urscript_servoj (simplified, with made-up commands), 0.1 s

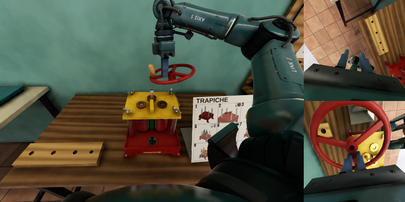R joints 121 55 -103 90 -67 108 -29, 440 -315 338, -14 2 -99, -90 41 13, 14. L joints 127 80 -90 128 -76 109 -112, 334 342 356, 25 8 -96, 34 -94 1, 34. Torso joints 326. Base. Head -32 40. Camera 102 -45 544, 66 -40 -64, -53 -85 0
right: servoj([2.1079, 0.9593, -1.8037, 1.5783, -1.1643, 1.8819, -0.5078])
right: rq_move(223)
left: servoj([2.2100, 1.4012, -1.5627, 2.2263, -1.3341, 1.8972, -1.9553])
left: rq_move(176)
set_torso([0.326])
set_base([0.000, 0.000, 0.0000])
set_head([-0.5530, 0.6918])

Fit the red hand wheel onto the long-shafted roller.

right: servoj([2.0972, 0.9561, -1.7604, 1.6090, -1.1448, 1.8927, -0.6611])
right: rq_move(254)
left: servoj([2.2101, 1.4027, -1.5625, 2.2275, -1.3341, 1.8971, -1.9554])
